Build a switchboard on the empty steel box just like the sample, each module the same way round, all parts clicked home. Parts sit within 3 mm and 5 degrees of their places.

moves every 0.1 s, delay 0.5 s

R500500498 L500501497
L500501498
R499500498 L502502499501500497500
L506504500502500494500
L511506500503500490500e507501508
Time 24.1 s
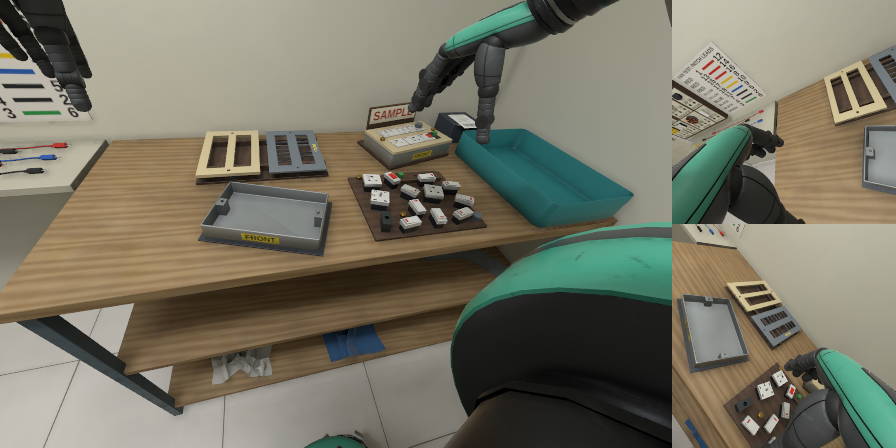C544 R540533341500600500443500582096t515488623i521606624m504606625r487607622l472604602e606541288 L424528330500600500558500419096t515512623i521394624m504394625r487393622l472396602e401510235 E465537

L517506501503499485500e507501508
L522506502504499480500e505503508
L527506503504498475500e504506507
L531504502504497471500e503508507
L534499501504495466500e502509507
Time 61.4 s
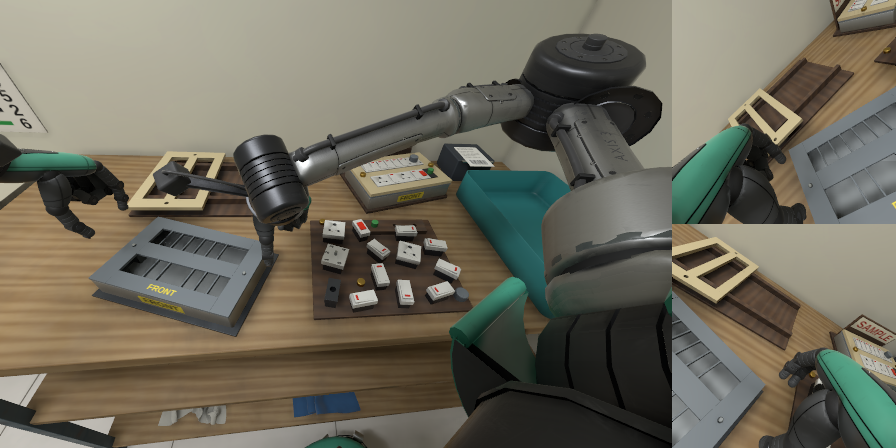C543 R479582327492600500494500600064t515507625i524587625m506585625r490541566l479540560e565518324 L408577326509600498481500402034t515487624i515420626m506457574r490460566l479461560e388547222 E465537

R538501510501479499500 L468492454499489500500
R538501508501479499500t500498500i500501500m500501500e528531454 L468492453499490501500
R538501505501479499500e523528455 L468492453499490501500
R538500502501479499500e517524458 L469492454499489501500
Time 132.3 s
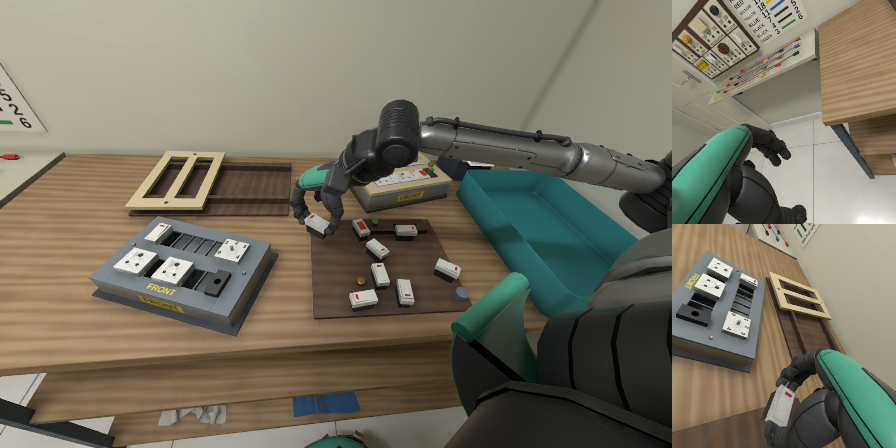C543 R493580336500600499420501560040t515519624i523574625m506574625r490543556l478542551e597532307 L339559224500600500558500419055t515488624i524419626m506418625r490460566l479461560e403527139 E465537

R458497499500521500500
R459498498500521500500
R459498497501520501500
R459499497501520500500
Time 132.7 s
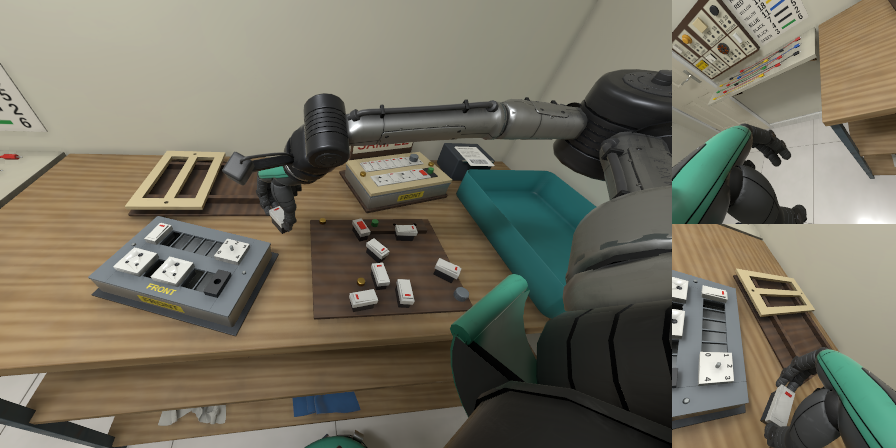C543 R476580339500600500440500580040t515519624i523574625m506574625r490543556l478542551e576521321 L339559224500600500558500419055t515488624i524419626m506418625r490460566l479461560e403527139 E465537

R459499497500520500500e441496494
R459498497500520500500e442498489
R461498497501520500500e445502486
R465499497501518500500e451504484
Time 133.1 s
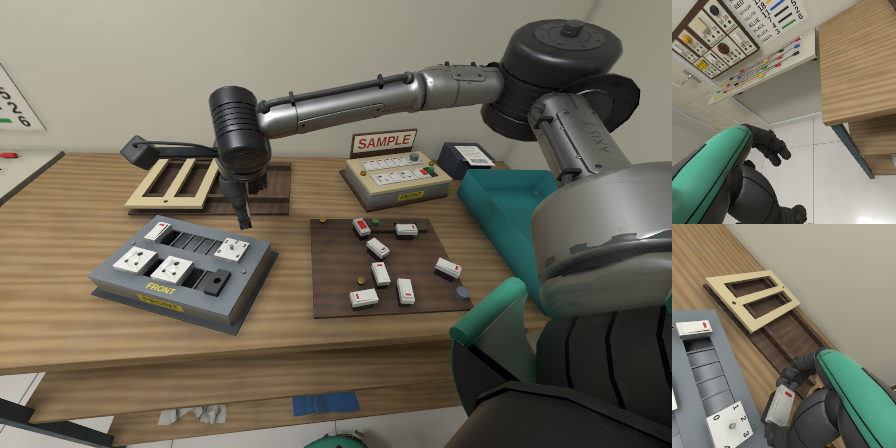C543 R457579338500600499470501595040t515519624i523574625m506574625r490543556l478542551e545515327 L339559224500600500558500419055t515488624i524419626m506418625r490460566l479461560e403527139 E465537

R470501498501515501500
R475504498501512501500
R481510498500509500500
R488513499500506500500
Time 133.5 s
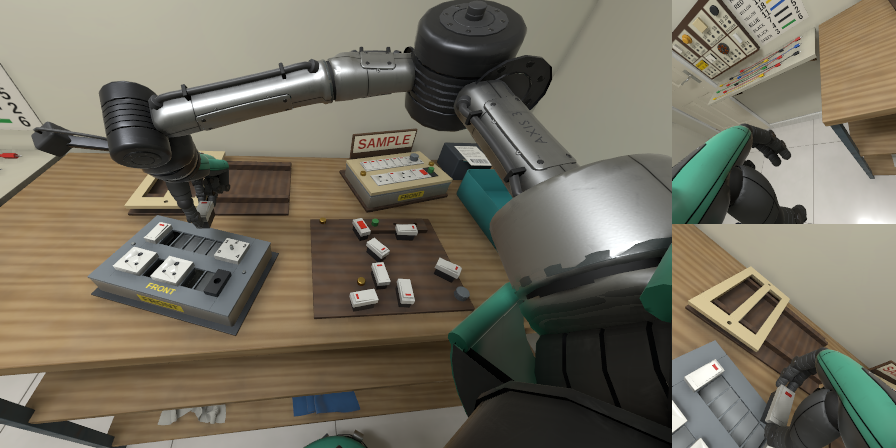C543 R442578337500600499495501600040t515519624i523574625m506574625r490543556l478542551e527514324 L339559224500600500558500419055t515488624i524419626m506418625r490460566l479461560e403527139 E465537

R494513500
R499509500
hold
hold
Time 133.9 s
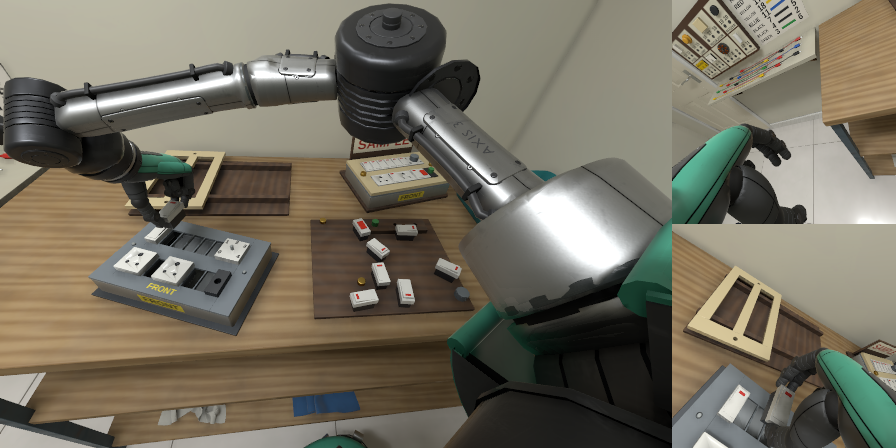C543 R429579336499600500518500598040t515519624i523574625m506574625r490543556l478542551e509517318 L339559224500600500558500419055t515488624i524419626m506418625r490460566l479461560e403527139 E465537

hold
R500501499501500501500
R499504499502500502500
R500508499
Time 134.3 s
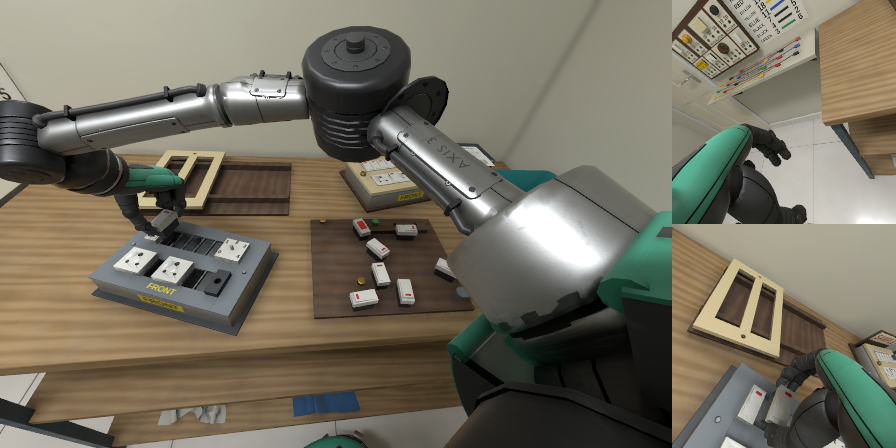C543 R426584336500600500523500597040t515519624i523574625m506574625r490543556l478542551e504520316 L339559224500600500558500419055t515488624i524419626m506418625r490460566l479461560e403527139 E465537

R500511500
R500512500
R500511500
R500511500
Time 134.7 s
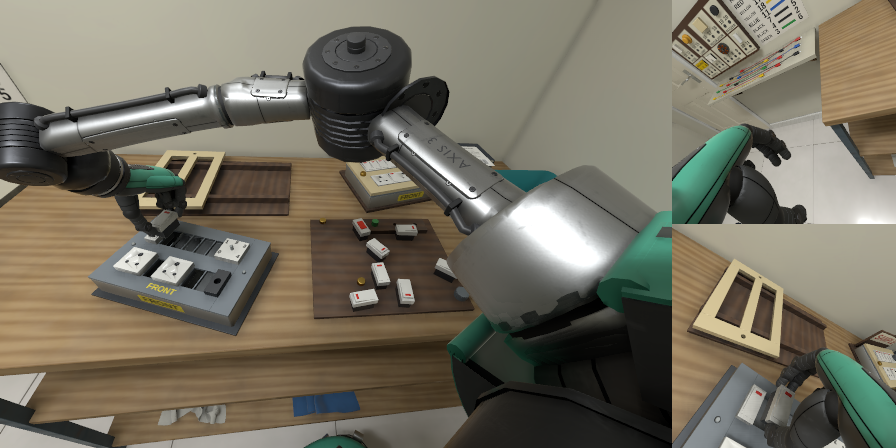C543 R426584336499600501523500597040t515519624i523574625m506574625r490543556l478542551e504520316 L339559224500600500558500419055t515488624i524419626m506418625r490460566l479461560e403527139 E465537

R500511499
R501508499
hold
hold
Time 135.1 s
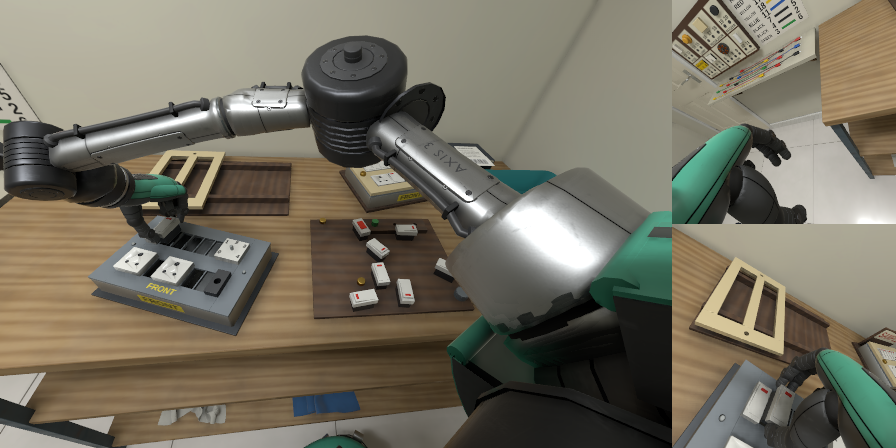C543 R425588336498600502523499597040t515519624i523574625m506574625r490543556l478542551e504522316 L339559224500600500558500419055t515488624i524419626m506418625r490460566l479461560e403527139 E465537

Rt500509499i500495499m500495499
Rt500503500i500498500m500498500
Rt500499500i500501500m500501500
Rt500499500i500502500
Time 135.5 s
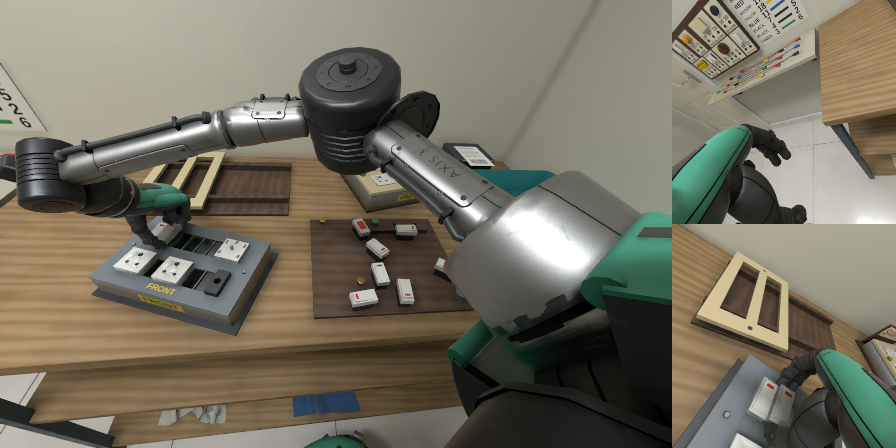C543 R425592336498600502523499597040t515519624i523574625m506574625r490543556l478542551e504525316 L339559224500600500558500419055t515488624i524419626m506418625r490460566l479461560e403527140 E465537

Rt500498500i500502500m500502500
Rt500498500i500503500m500503500
Rt500494500i500505500m500507500r500499501l500499501
Rt500493500m500508500r500500503l500500503
R500501500t500493500i500503500m500507500r500499504l500499504
Rt500494500r500497504l501497504
R500498500r500498505l501498504
R500484500499500500500t501496500r500499505l501499504e501489499
R499469499496500500500t501500500m500500501r500500504
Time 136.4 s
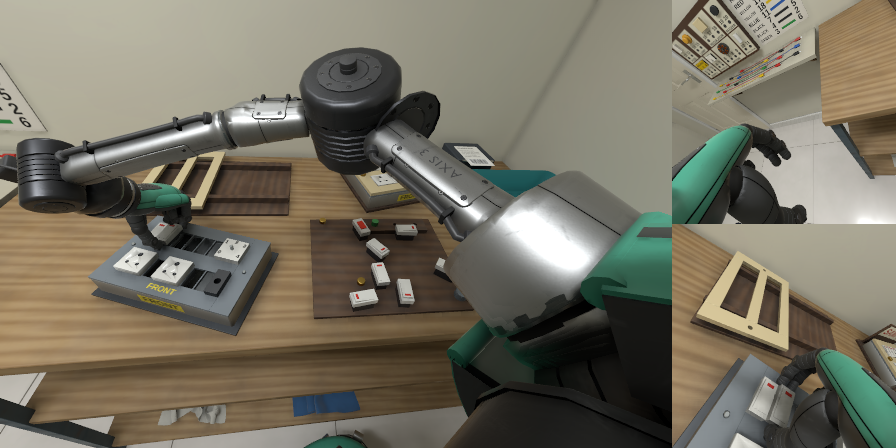C543 R425592336498600502523499597046t515516624i524578625m506577625r490543556l478541551e504525316 L339559224500600500558500419055t515488624i524419626m506418625r490460566l479461560e403527140 E465537

R497472488491500501500t500502500m500498500
R496487478488500502500t500503500m500497500l500500501
R496502480490500502500r500500501
R498509489494500501500
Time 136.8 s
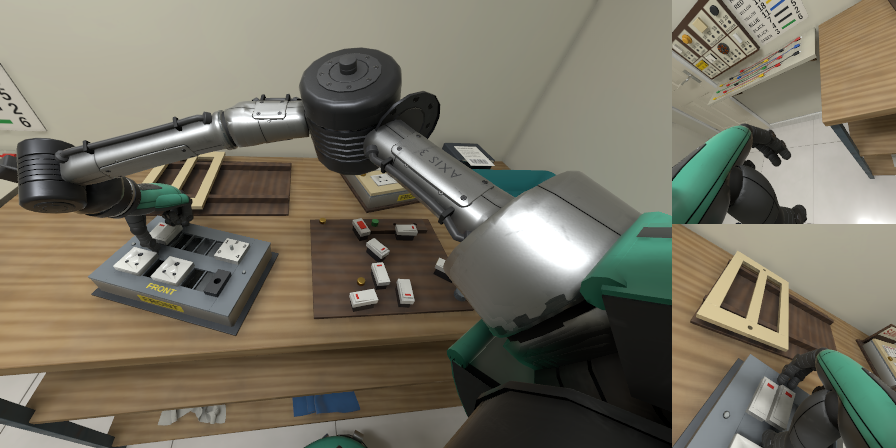C543 R425592336498600502523499597057t515510624i524581625m506584625r490540562l478539556e504525316 L339559224500600500558500419055t515488624i524419626m506418625r490460566l479461560e403527140 E465537

R499513496
R500513499
R501513500
R501516499
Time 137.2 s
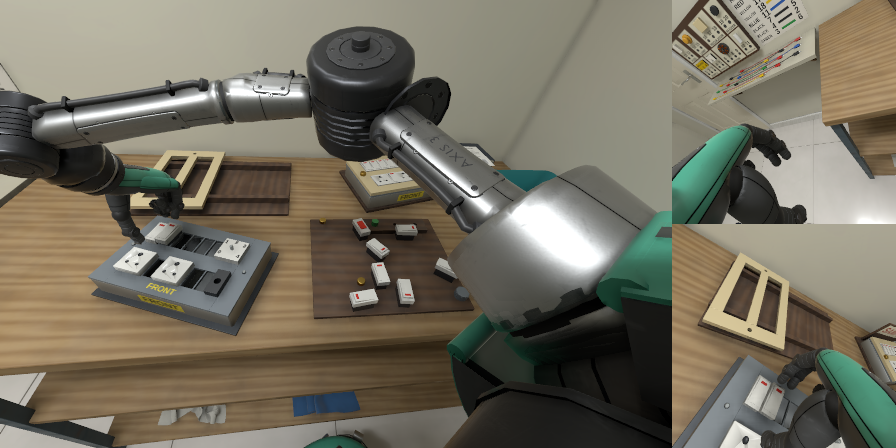C543 R424583331496600491523509597056t515511624i524581625m506582625r490540565l479539559e505520316 L339559224500600500558500419055t515488624i524419626m506418625r490460566l479461560e403527140 E465537

hold
R500511499498500499500i500502501m500502501
hold
Ri501503501
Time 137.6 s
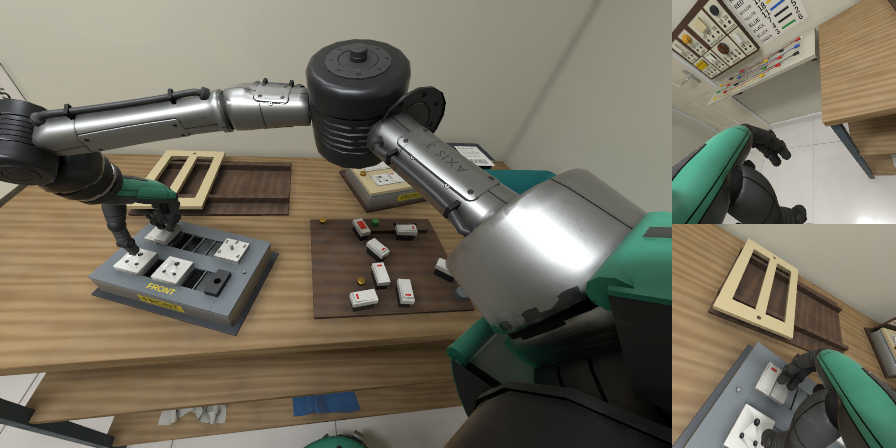C543 R423587328495599487523514596053t515512624i524580625m506580625r490540566l478539560e504523317 L339559224500600500558500419055t515488624i524419626m506418625r490460566l479461560e403527140 E465537

R501509499t500501500i500501501m500501501
R500503499t500502500
R501496500i500501501
R503489500e505491501
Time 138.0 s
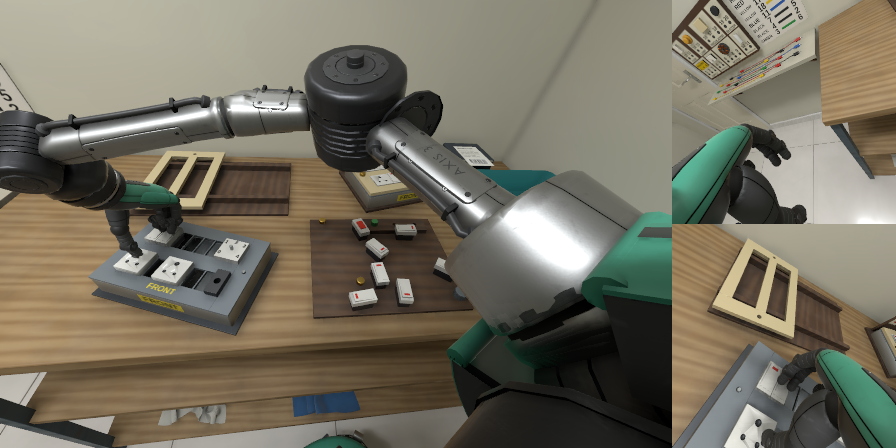C543 R423588328495599488523513597053t515512624i523579625m506580625r490540566l478539560e504524317 L339559224500600500558500419055t515488624i524419626m506418625r490460566l479461560e403527140 E465537

R506483502499499500500
R512484503500498500500
R518490504500497500500i500499499
R524496507501496500500
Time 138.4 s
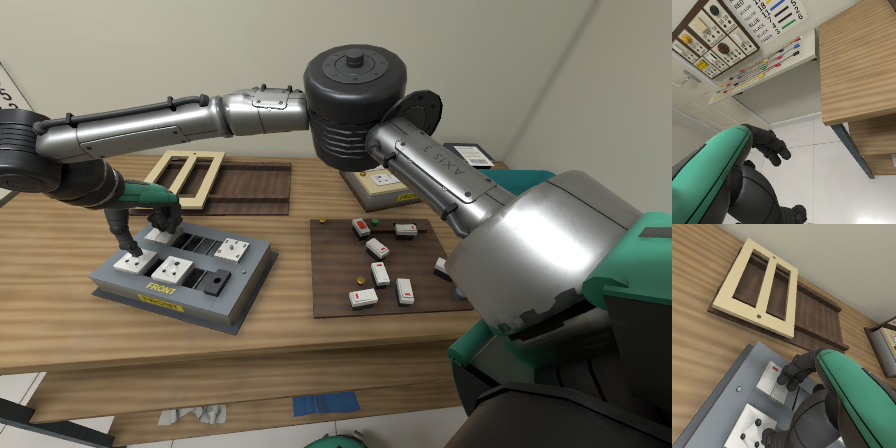C543 R423588328496599488523513596052t515513624i523580626m506580625r490540566l478539560e504524317 L339559224500600500558500419055t515488624i524419626m506418625r490460566l479461560e403527140 E465537

R531499509501494500500
R541501512501492500500
R548501513502491500500e552493515
R553501514502490500500e557495512
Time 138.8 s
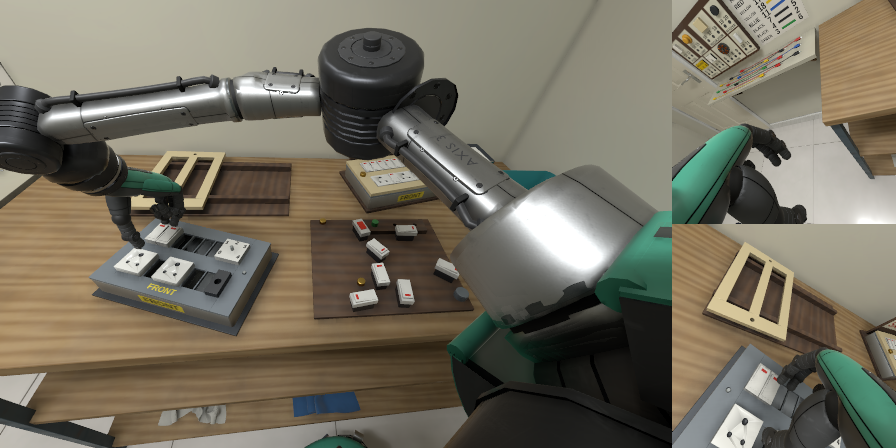C543 R428582329496599487520514597052t515513624i523580626m506581626r490540566l478539560e509520319 L339559224500600500558500419055t515488624i524419626m506418625r490460566l479461560e403527140 E465537

R554501514502490500500e560498508
R554501515502490500500e561500503
R554501515503490500500
R554501515503490500500
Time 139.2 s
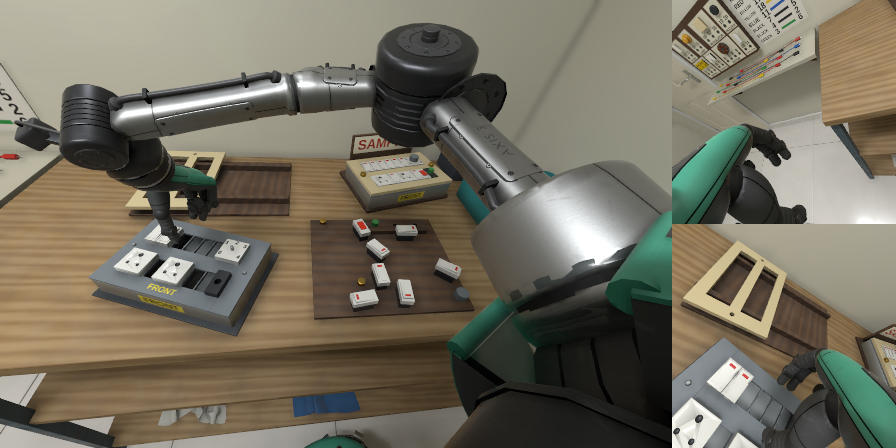C543 R444582333497599489510511599051t515513624i523580625m506581626r490540566l478539560e527518325 L339560224501600500558500419055t515488624i524419626m506418625r490460566l479461560e403527139 E465537

R554502514502490499500
R553501515502490499500
R553501515502490500500
R554502515502490500500
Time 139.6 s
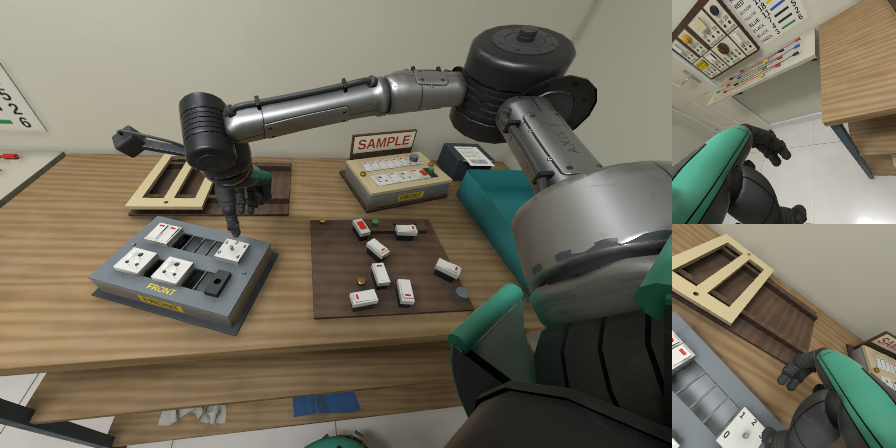C543 R466583340498600492496507600051t515513624i523580625m506581626r490540566l478539560e552518327 L339560224500600500558500419055t515488624i524419626m506418625r490460566l479461560e403527139 E465537

R554501514503490500500
R550501514503491500500
R545501513502492500500
R537502511501493500500
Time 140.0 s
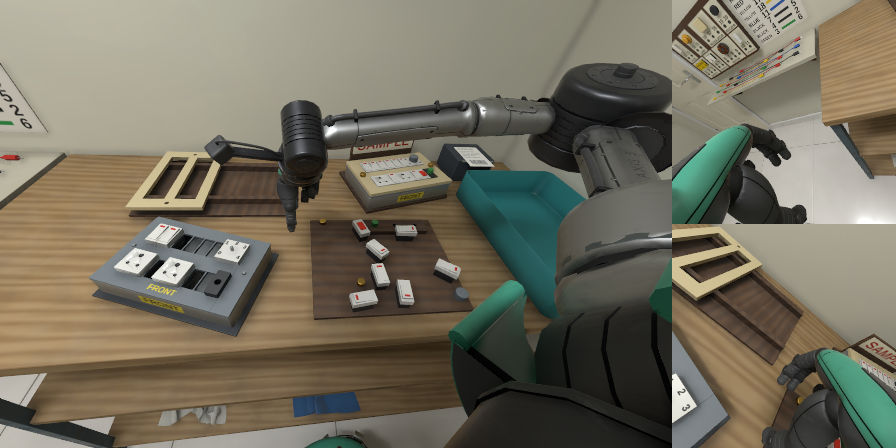C543 R485584345499600495483504598051t515513624i523580625m506581626r490540566l478539560e572522323 L339560224501600500558500419055t515488624i524419626m506418625r490460566l479461560e403527139 E465537

R529504508501495500500e520517472
R521510506501496500500
R515515504
R509517503
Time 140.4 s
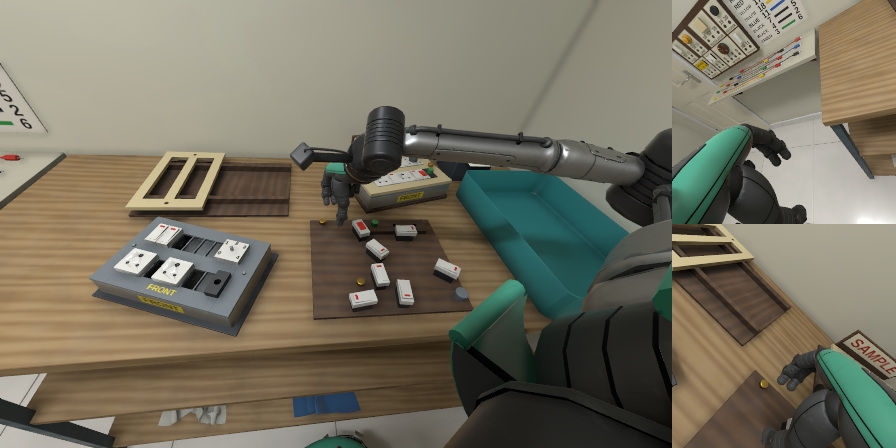C543 R508584352499600499468501595051t515513624i523580625m506581626r490540566l478539560e599534304 L339560224500600500558500419055t515488624i524419626m506418625r490460566l479461560e403527140 E465537

R504515501
R501509500
R500503500501499500500
hold
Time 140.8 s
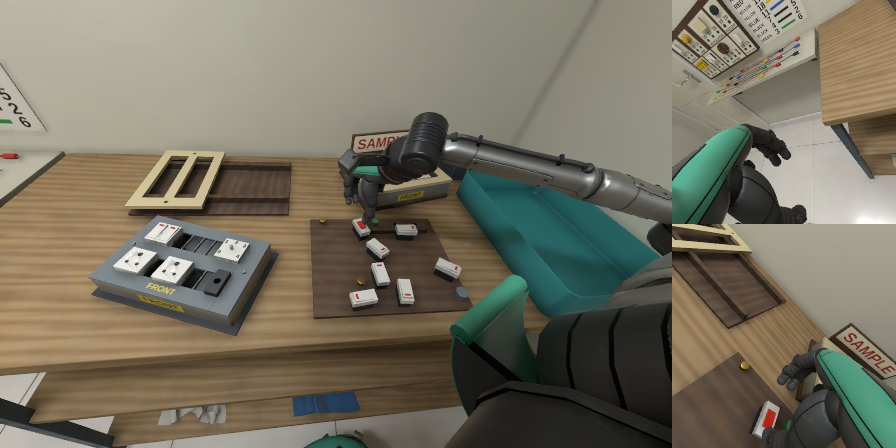C543 R518588355499600500462499593051t515513624i523580625m506581626r490540566l478539560e606539295 L339559224500600500558500419055t515488624i524419626m506418625r490460566l479461560e403527139 E465537

R500500499
R500501499
R500507499499500500500
R500514499
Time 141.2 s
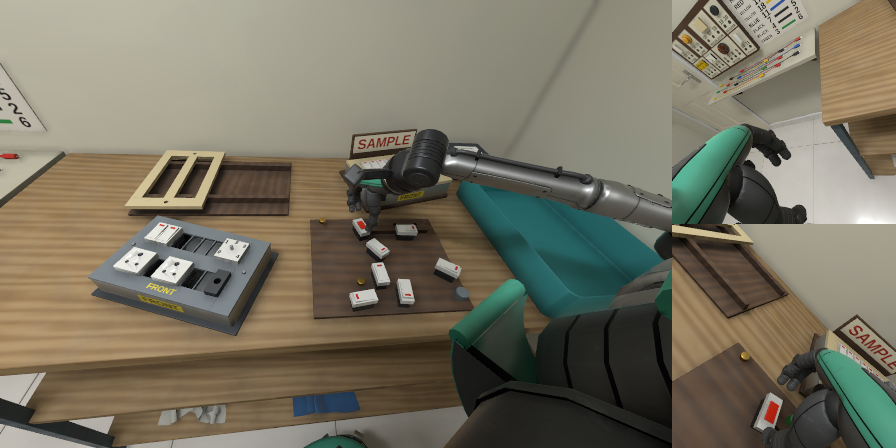C543 R519592355499600500463499593051t515513624i523580625m506581626r490540566l478539560e606539294 L339559224500600500558500419055t515488624i524419626m506418625r490460566l479461560e403527139 E465537

R500515499
R500512499
R500507499
R500504500
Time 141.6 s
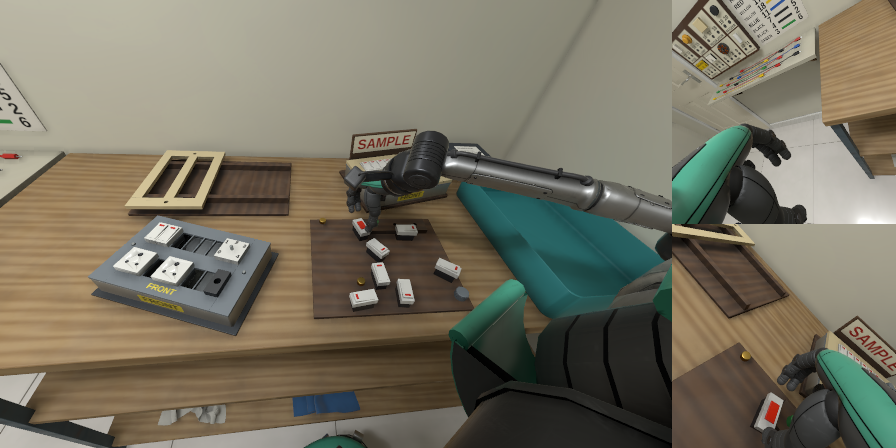C543 R519593355499600500462499592051t515513624i523580625m506581626r490540566l478539560e606539294 L339559224500600500558500419055t515488624i524419626m506418625r490460566l479461560e403527139 E465537

hold
hold
hold
Rt500505500i500495500m500494499
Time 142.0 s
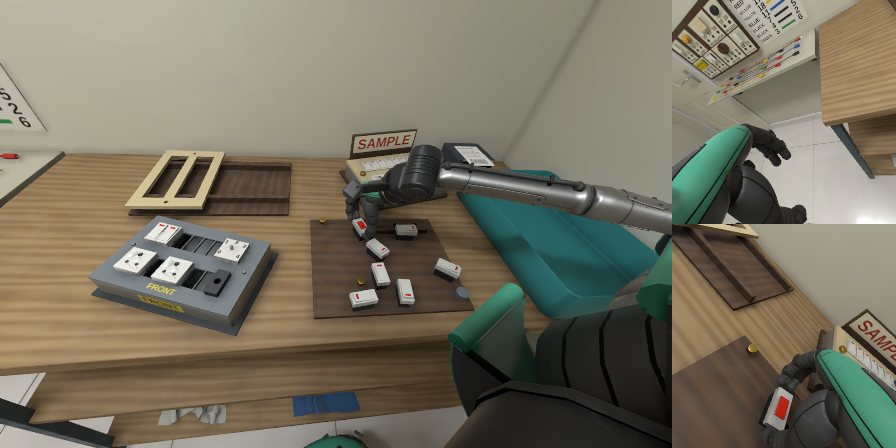C543 R519598354499600500462500592051t515513624i523580625m506581626r490540566l478539560e606539295 L339559224500600500558500419055t515488624i524419626m506418625r490460566l479461560e403527139 E465537

hold
Rm500495500
Rt500504500i500496500m500496500
Rt500502500i500499500m500499500
Rt500507499i500498500m500498499r500500498l500501498
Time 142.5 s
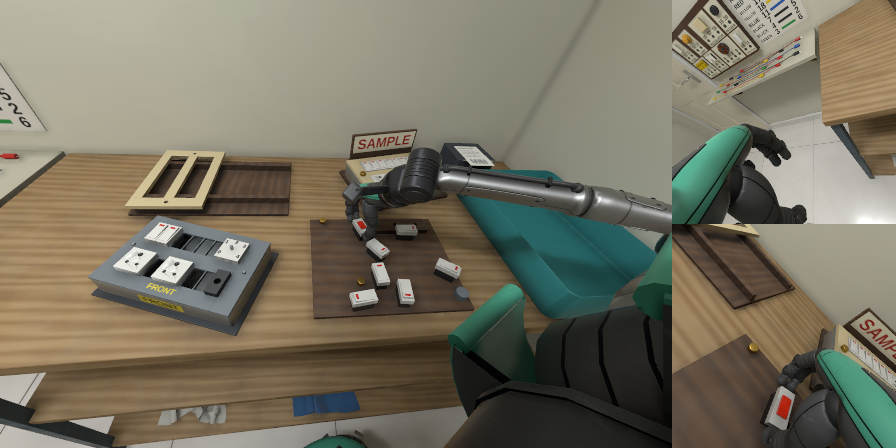C543 R519598354499600500462500592050t515514624i523579625m506580626r490540566l478539560e606539295 L339559224500600500558500419055t515488624i524419626m506418625r490460566l479461560e403527139 E465537

Rt500512498i500496499m500496498r500500497l501500497
Rm500496499l501501497
R501496500i499494499m500494499r500500497l501501497
R501488500r500500497
R500479500500500499500t501511499l500500498
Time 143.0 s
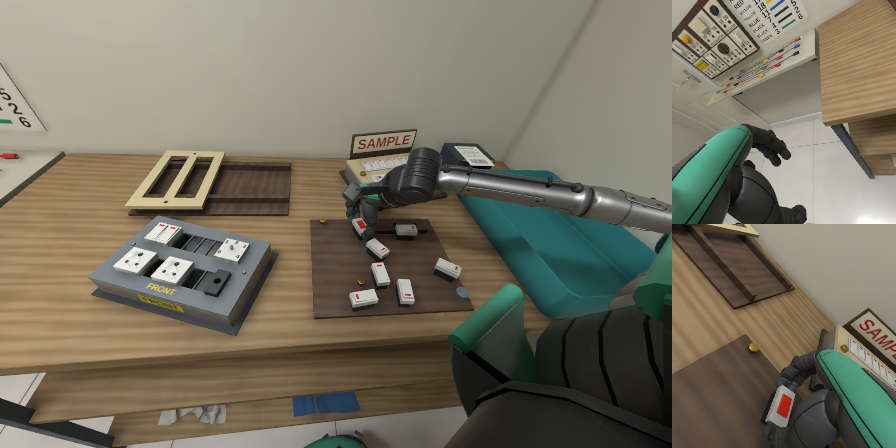C543 R519598354499600500462500592042t515517624i524575625m506575625r490540566l478539559e606539295 L339559224500600500558500419055t515488624i524419626m506418625r490460566l479461560e403527139 E465537

R499471500r500500497l500500498
R498470499
R496473497500501500500r500501497l500501498
R491479495500503500500
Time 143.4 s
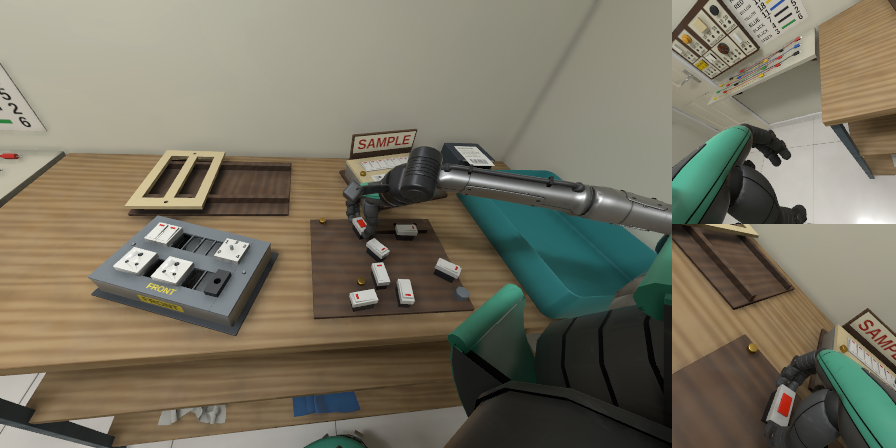C543 R520597354499600500462500592040t515519624i524575625m506575625r490540562l479540556e606539295 L339559224500600500558500419055t515488624i524419626m506418625r490460566l479461560e403527139 E465537

R486486491500504500500
R479492487500505500500r500501498l500501498
R472496483500507500500
R464498479499509500500
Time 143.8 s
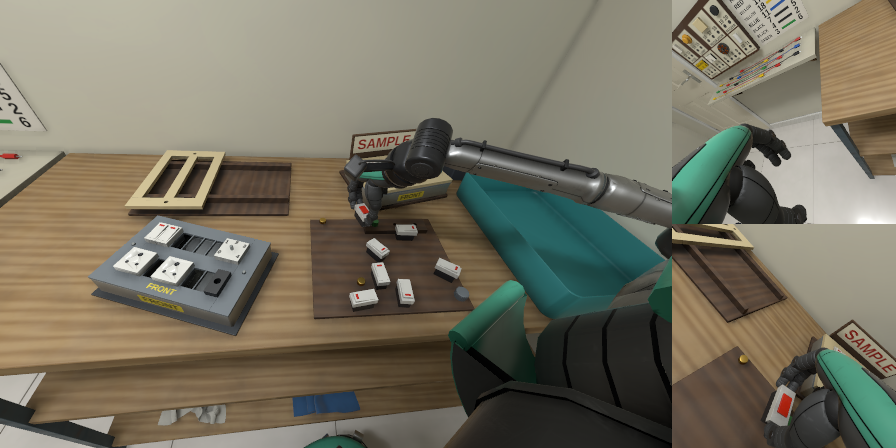C543 R519586354500600500462500592040t515519624i523574625m506574625r490540559l479540553e606538294 L339559224500600500558500419055t515488624i524419626m506418625r490460566l479461560e403527139 E465537

R458498475499511500500r499502499e461475541
R454497473500512500500e449469542 Le499501501
R453497472501513499500
R452498471500513499500
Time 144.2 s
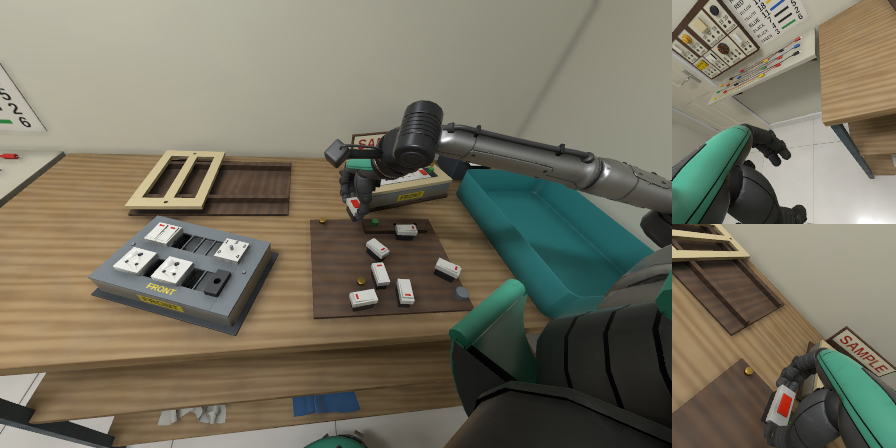C543 R511581349499600500469499595040t515519625i523574625m506574625r490542556l478542551e601535302 L339559224500600500558500419055t515488624i524419626m506418625r490460566l479461560e403527139 E465537

R451497471500512500500
R452498471500512501500e428482519
R453498471500512501500e428485511
R453497472500512500500e429487504
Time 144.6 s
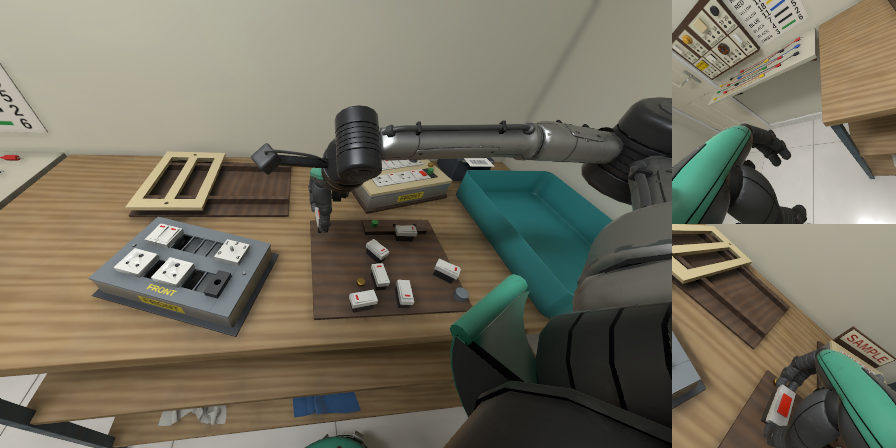C543 R495580340499600500483499599040t515519625i523574625m506574625r490543556l478542551e588527314 L339559224500600500558500419055t515488624i524419626m506418625r490460566l479461560e403527139 E465537

R455497473500511500500
R460498476500510500500
R469499481500508501500e456497492
R476502485500506501500e466492489
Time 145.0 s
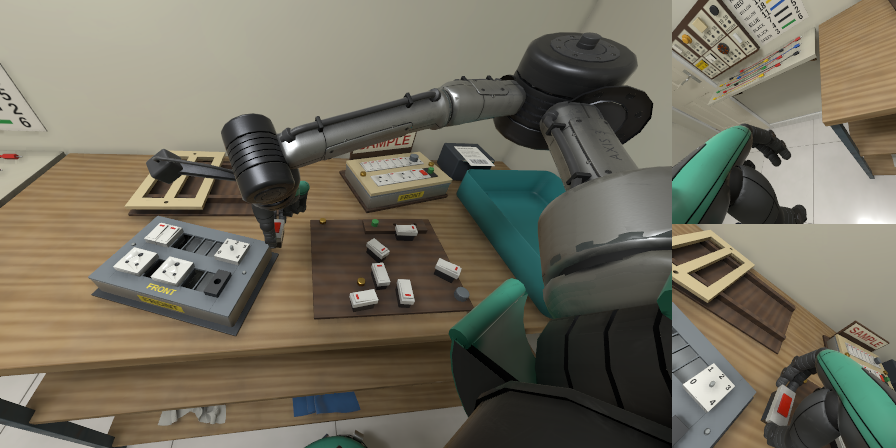C543 R472579326499600501503499600040t515519625i523574625m506574625r490543556l478542551e552516327 L339559224500600500558500419055t515488624i524419626m506418625r490460566l479461560e403528139 E465537

R482507489500505501500e474492490
R488512492e480499493
R494515496500502500500
R497511499
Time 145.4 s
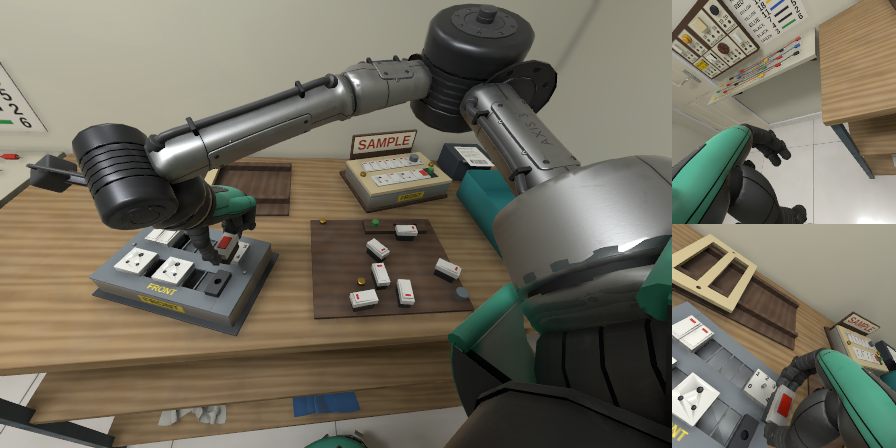C543 R457579317500600501517499599040t515519625i523574625m506574625r490543556l478542551e532514326 L339560224500600500558500419055t515488624i524419626m506418625r490460566l479461560e403528140 E465537

hold
hold
Rt502511498
hold
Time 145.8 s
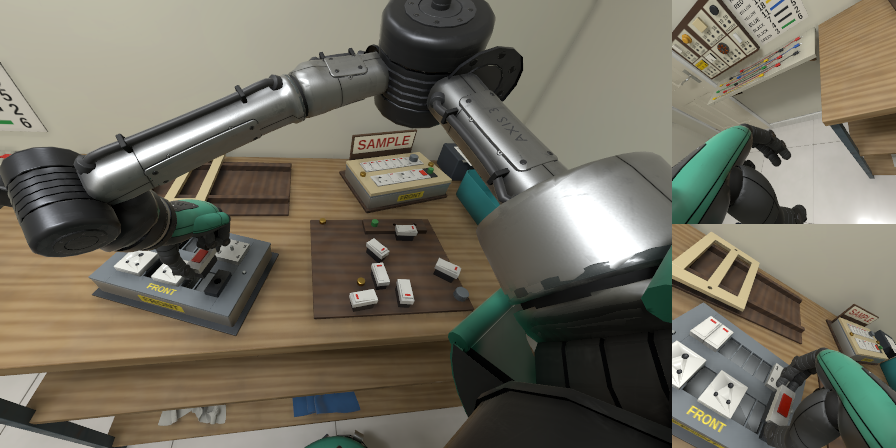C543 R450583313499600501523499597040t515519625i523574625m506574625r490543556l478542551e520513322 L339559224500600500558500419055t515488624i524419626m506418625r490460566l479461560e403528140 E465537

R500501499
R499503498499499501500
R499506498
R500509499
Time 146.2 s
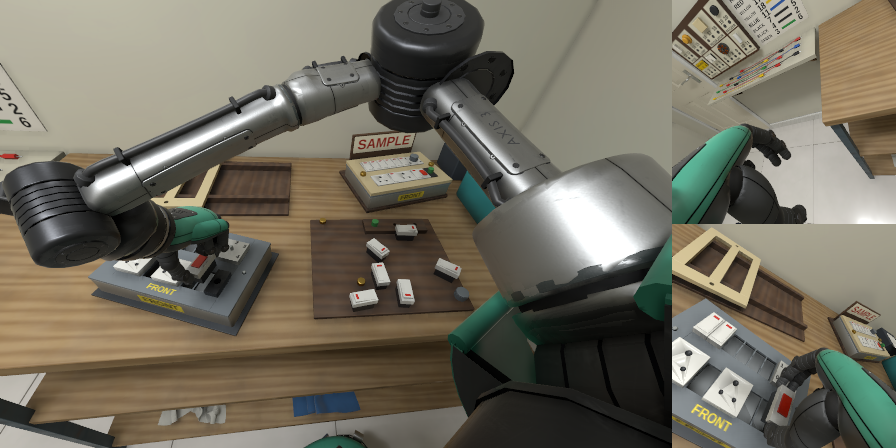C543 R450584313499600501523499597040t515519625i523574625m506574625r490543556l478542551e519514322 L339559224500600500558500419055t515488624i524419626m506418625r490460566l479461560e403528140 E465537

R501512499
R500512499
R500511500
R500511500
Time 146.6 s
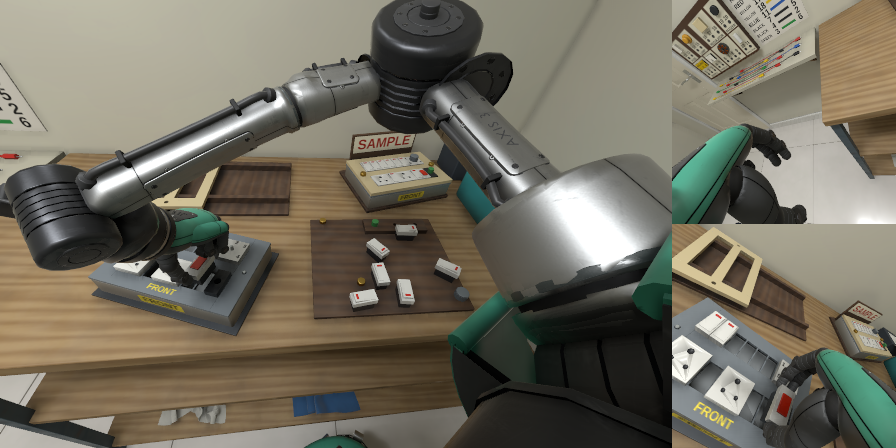C543 R450585312498600501522500597040t516519624i523575625m506574625r490543556l478542551e519514322 L339559224500600500558500419055t515488624i524419626m506418625r490460566l479461560e403528139 E465537

R501509500
hold
Rt499511498
R500501500
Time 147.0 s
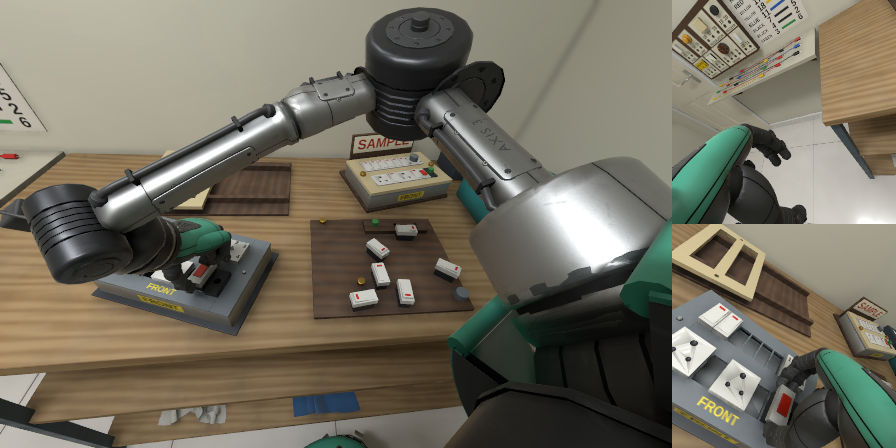C543 R450590312498600500522500597040t516519624i523575625m506574625r490543556l478542551e518516322 L339559224500600500558500419055t515488624i524419626m506418625r490460566l479461560e403528139 E465537

hold
Rt500506500i500497500m500497500
Rt501500500i500499500m500499500
Rt500499500i500501500m500501500
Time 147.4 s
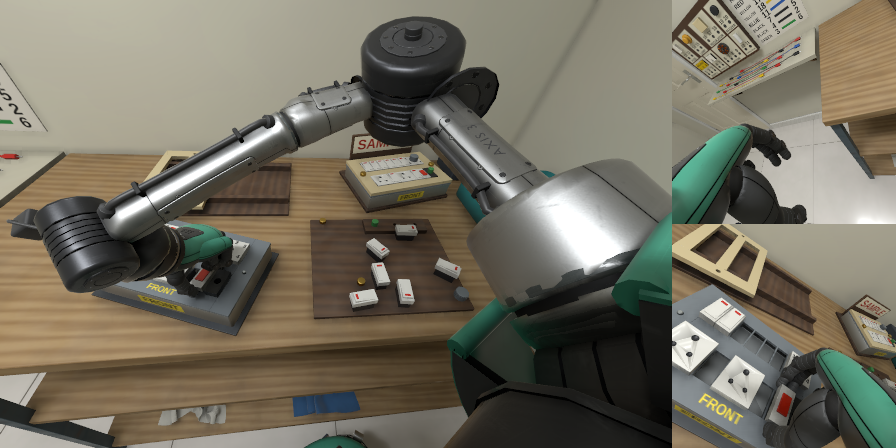C543 R450592312498600501522500597040t516519624i523575625m506574625r490543556l478542551e517518322 L339559224500600500558500419055t515488624i524419626m506418625r490460566l479461560e403528140 E465537

Rt500499500i500502500m500502500
Rt500498500i500503500m500503500
Rt500497500i500503500m500504500
Rt500494500i500504500m500507500r500498504l500499503
Rt499494500m500507501
Rt499494500m500507501r500498507l501498506
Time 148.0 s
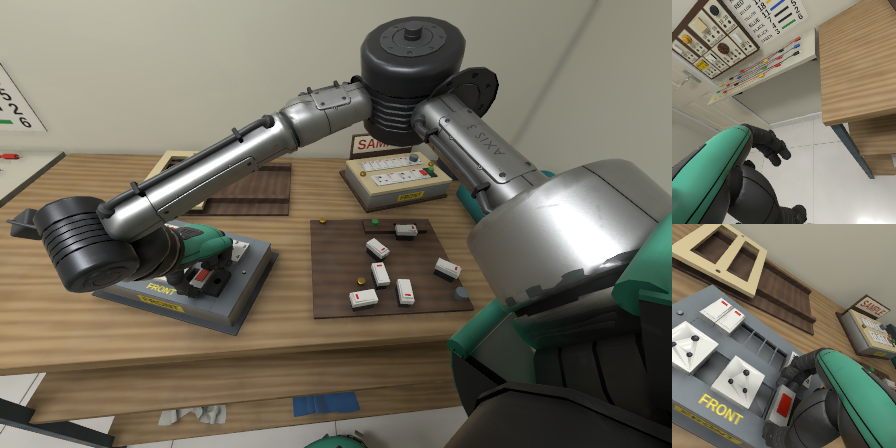C543 R450592312498600501522500597044t516517624i523577625m506575625r490543556l478542551e517518322 L339559224500600500558500419055t515488624i524419626m506418625r490460566l479461560e403528140 E465537

Rt498495500i500501500r500500504l500499503
R500492501499500500500t499499500m500507501r500500504l500500503
R500476502t500501500l500500502
R499470495497500500500t500502500m500502500r500500502e505485498
R497480481494500501500t500502500m500497500r500500502e498489496
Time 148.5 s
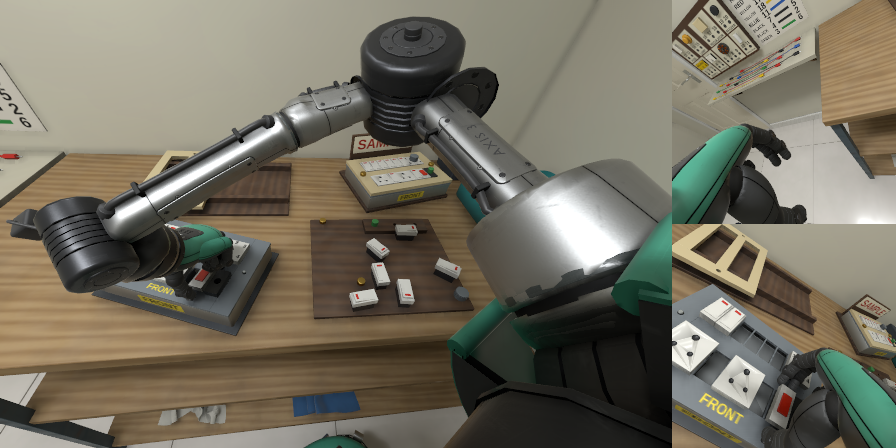C543 R450592312498600500522500597051t516513624i523580625m506579625r490541559l478541553e517518322 L339559224500600500558500419055t515488624i524419626m506418625r490460566l479461560e403528140 E465537

R495495475494500501500l501500501e493499497
R496506483496500501500m500497500r500499501
R498512493498500500500r500499501
R500513498l500499501
